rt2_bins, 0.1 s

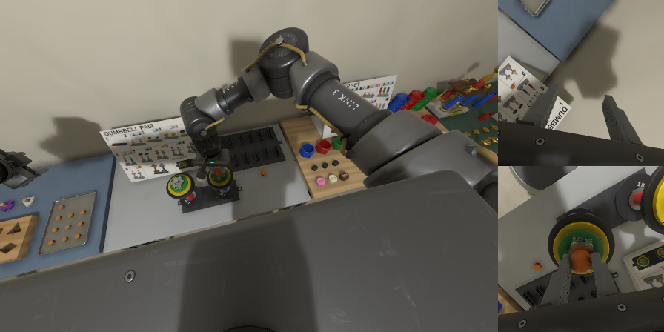R 434 35 264, 0 -1 -100, 26 97 0, 29. L 535 608 389, 65 29 -71, 56 45 70, 61. Base. Head -14 62. Camera 114 -15 860, 46 -11 -88, -24 -97 0

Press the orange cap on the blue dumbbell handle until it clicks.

0 128 128 128 128 128 128 154 128 128 128 128 128 128 114 128 128 128 128 128
